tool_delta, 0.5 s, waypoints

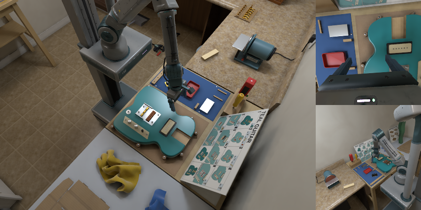R 121 870 512, 19 97 -12, -58 1 -81, 102. Base. Camera 988, 1 87 49, 100 -1 0

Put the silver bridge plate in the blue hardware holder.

R372626497499492500500 B500500500
